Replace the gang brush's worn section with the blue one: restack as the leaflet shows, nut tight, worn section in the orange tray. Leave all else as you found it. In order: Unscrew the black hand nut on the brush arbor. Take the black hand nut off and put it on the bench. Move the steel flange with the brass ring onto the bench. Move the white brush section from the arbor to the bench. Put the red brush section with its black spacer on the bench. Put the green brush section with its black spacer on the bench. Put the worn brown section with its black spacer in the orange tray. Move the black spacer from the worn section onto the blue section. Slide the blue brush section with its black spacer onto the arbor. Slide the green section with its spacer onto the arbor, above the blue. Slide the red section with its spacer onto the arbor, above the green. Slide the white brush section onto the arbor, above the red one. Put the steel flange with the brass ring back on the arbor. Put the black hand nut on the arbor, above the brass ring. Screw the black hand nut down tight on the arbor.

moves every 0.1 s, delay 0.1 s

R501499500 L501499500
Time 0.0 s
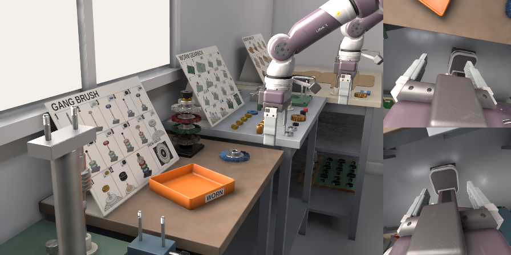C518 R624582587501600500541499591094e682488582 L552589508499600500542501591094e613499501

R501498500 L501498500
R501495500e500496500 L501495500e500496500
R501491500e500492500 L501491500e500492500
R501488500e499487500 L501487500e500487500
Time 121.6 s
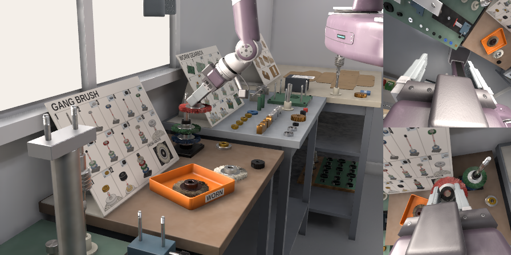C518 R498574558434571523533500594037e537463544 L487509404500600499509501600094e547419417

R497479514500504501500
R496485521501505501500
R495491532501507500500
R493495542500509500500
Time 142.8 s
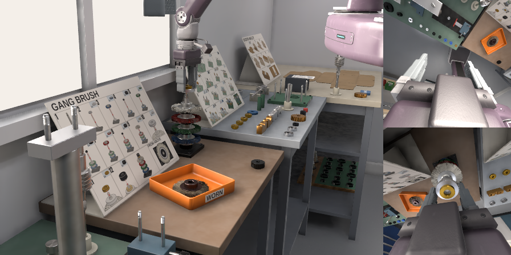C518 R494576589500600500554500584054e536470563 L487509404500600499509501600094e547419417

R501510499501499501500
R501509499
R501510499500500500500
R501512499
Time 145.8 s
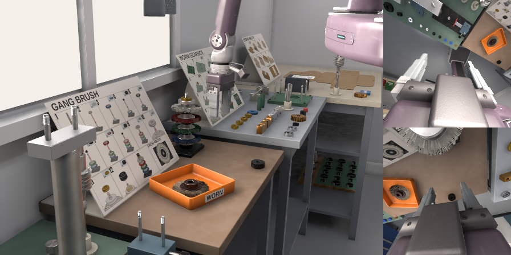C518 R525594569500600500554500584064e539470561 L487509404500600499509501600094e547419417

R542528474
R543528473500500500500
R539527475
R534525478
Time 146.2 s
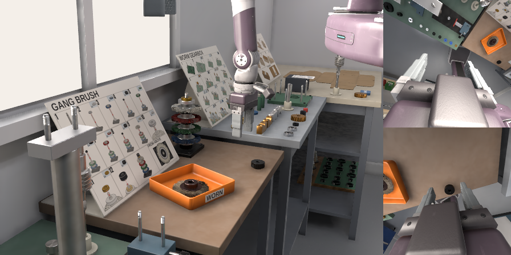C518 R542606559500600500553500584064e540481561 L487509404500600499509501600094e547419417

R523521485
R511515493
R504508498
R502502499
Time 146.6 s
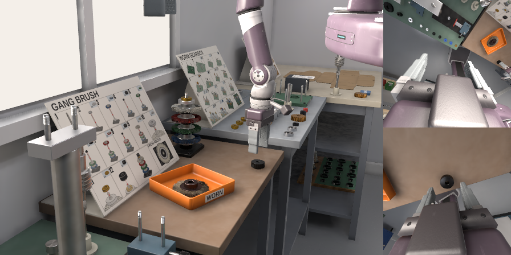C518 R551615553500600500554500584064e541489560 L487509404500600499509501600094e547419417

hold
hold
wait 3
R500500501
hold
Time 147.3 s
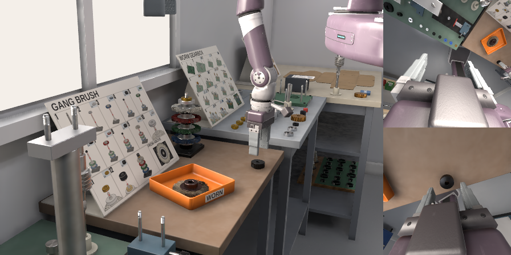C518 R551615553500600500554500584064e541489560 L487509404500600499509501600094e547419417

hold
hold
R501503500
R501509499
R500516499
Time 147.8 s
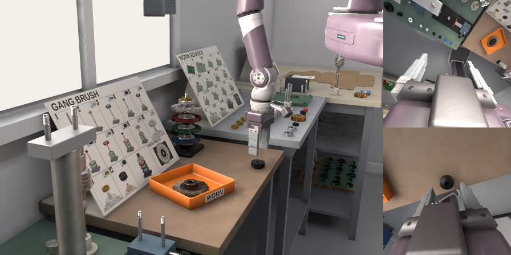C518 R551616554500600500554500584064e541491560 L487509404500600499509501600094e547419417

R500521500
R501520500
R501515500
R501511500
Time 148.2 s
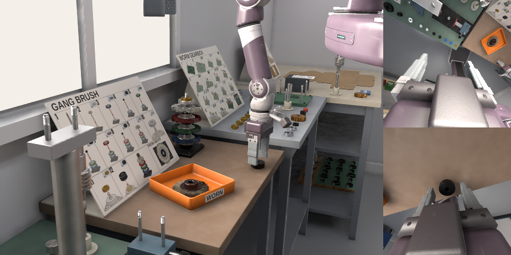C518 R550625554500600500554500584064e541499560 L487509404500600499509501600094e547419417

R501508500
R501505499
hold
hold
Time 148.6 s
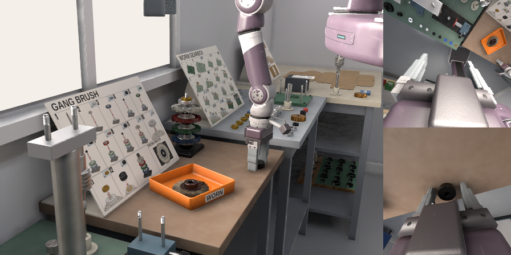C518 R550628553500600500554500584064e542502559 L487509404500600499509501600094e547419417

R501499500500501500460
R501499500500501500460
R501499500500500500460
R501499500500500500490
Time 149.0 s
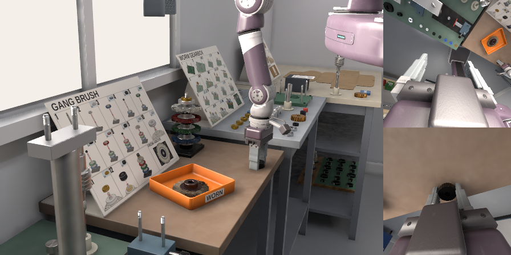C518 R550628554500600500554500584041e542502559 L487509404500600499509501600094e547419417

R501499500500500500490
R501499500500500500490
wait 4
R500493499
R500486500
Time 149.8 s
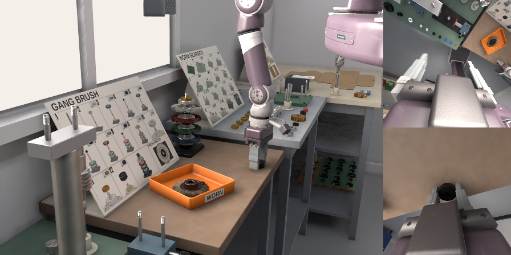C518 R551627553500600500554500584041e541501559 L487509404500600499509501600094e547419417

R497476502
R494469504500498500500
R491470506500491500500
R487474509500483500500
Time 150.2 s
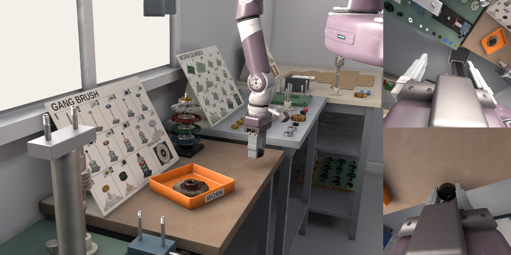C518 R548616555500600500549500587041e540489560 L487509404500600499509501600094e547419417

R480473513500477500500
R473468517500474500500
R469465520500471499500
R468463521500469499500
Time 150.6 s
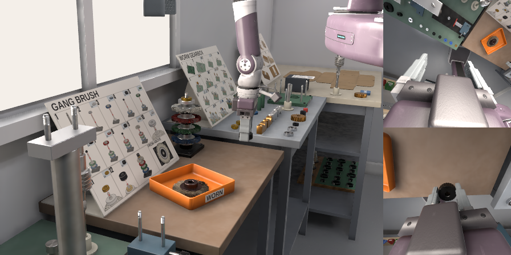C518 R537603562500600500514500599041e539476561 L487509404500600499509501600094e547419417

R467462521500469500500
R468463521500469500500
R468464521500468500500
R469466521500468500500
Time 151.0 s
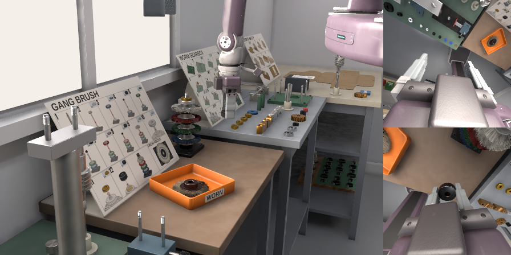C518 R523588570500600500469500595041e539463560 L487509404500600499509501600094e547419417

R472471519500469500500
R475476516500470500500
R475480516501474500500
R472481518501479501500
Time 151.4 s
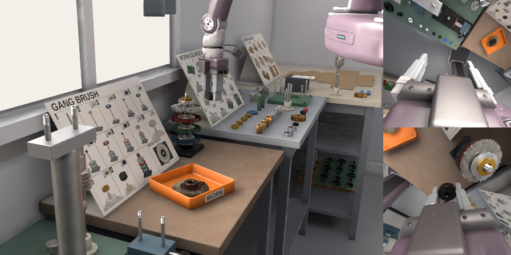C518 R512577578501600500432500573041e539459560 L487509404500600499509501600094e547419417

R467484521500480501500
R465487523500479500500
R471493520501481500500
R479499514501485501500
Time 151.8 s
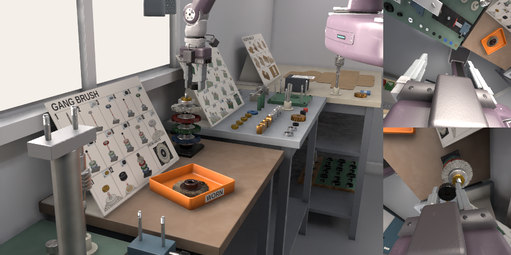C518 R498572587501600500413501550041e537463562 L487509404500600499509501600094e547419417

R488502508500491501500
R494503504
hold
hold
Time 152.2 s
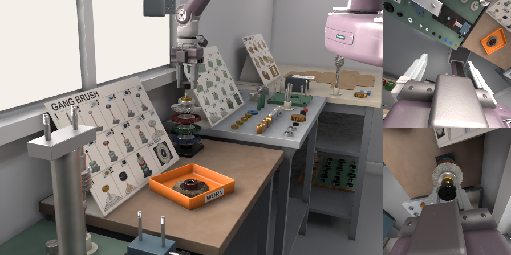C518 R494574589500600500410500543041e536468563 L487509404500600499509501600094e547419417

hold
hold
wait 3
R501502499
R501505499
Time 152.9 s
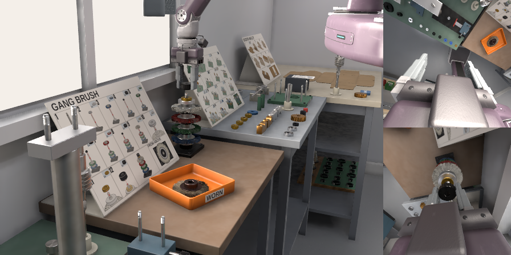C518 R494574589500600500410500543041e536468563 L487509404500600499509501600094e547419417

R501506499
R501505499
R502506499
R501505499
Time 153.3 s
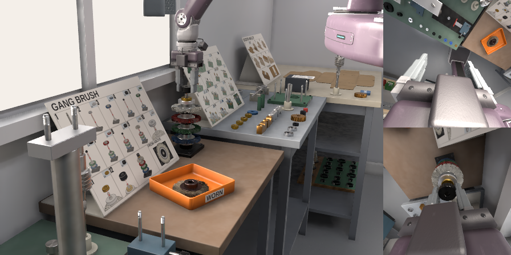C518 R494577589500600500410500543041e535470563 L487509404500600499509501600094e547419417

R502505499
R502504499
R502502499
hold
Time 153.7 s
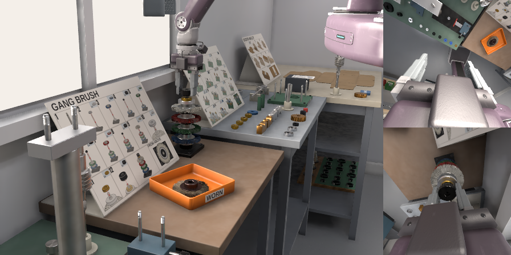C518 R494579589500600500410500543041e535472563 L487509405500600499509501600094e547419417

hold
R502500499500513500500
R502500499500528500500
R502500499500543500500
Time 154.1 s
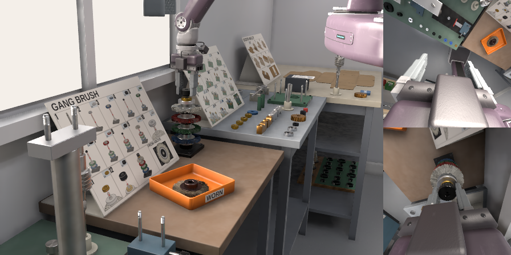C518 R493579589500600500420500560041e535472563 L487509404500600499509501600094e547419417

R503500499500551500500
R503500499500555500500
R503500499500556501500
R503500498500557501500
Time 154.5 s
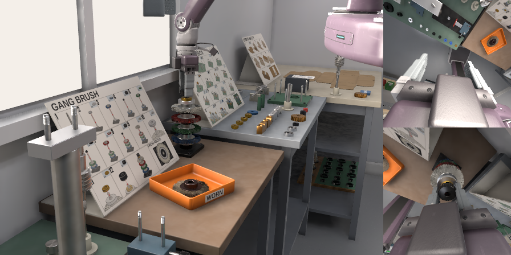C518 R493579589500600500484500599041e535472563 L487509404500600499509501600094e547419417

R503500498499557500500
R503500498499557500500
R503500498499556500500
R503500498499557500500
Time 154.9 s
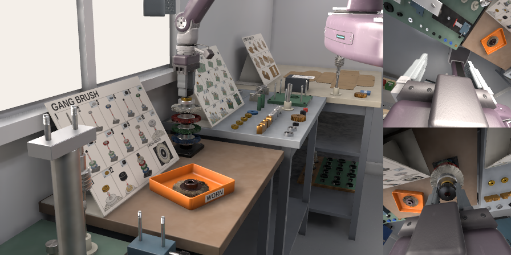C518 R493579589500600501562499578041e535472563 L487509405500600499509501600094e547419417

R503500498499557501500
R503500498499557501500
R502500497499557501500
R502500497499556501500
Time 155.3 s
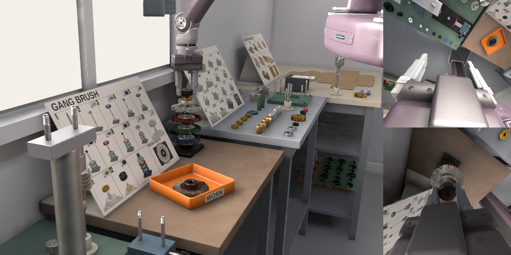C518 R494579589501600501600499508041e535472563 L487509405500600499509501600094e547419417

R502500497499556502500
R502500497499557502500
R502500498499557502500
R502500498500557501500
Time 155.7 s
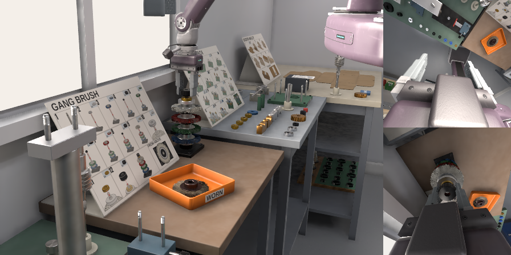C518 R494579589500600500574500432041e535472563 L487509405500600499509501600094e547419417

R502500498500557501500
R501500498500556501500
R501500498500555501500
R501500498500547501500
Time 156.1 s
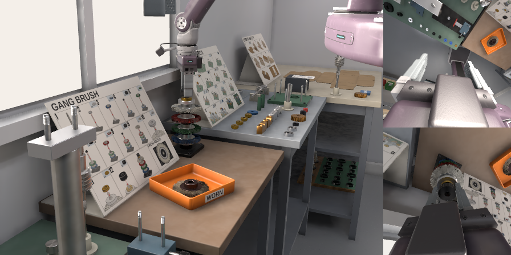C518 R494579589500600500501500400041e535472563 L487509405500600499509501600094e547419417

R501500498500536501500
R501500498500521501500
R501500498500509500500
R501500498500502500500
